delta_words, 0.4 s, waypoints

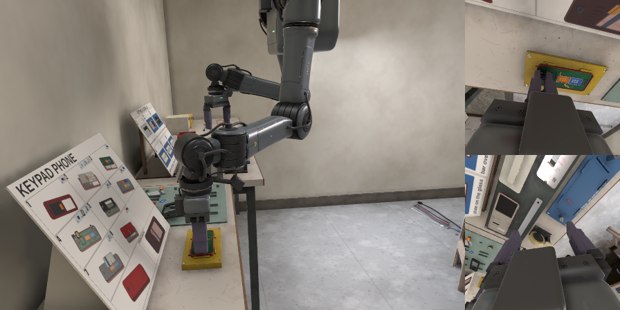R -72 238 1513, 0 100 0, 68 0 73, 94. L -88 377 735, 0 100 0, -5 0 100, 11. Base. Camera 1213, -1 24 97, 100 5 0

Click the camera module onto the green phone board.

R right 0 L down 4 close 4 B500500500
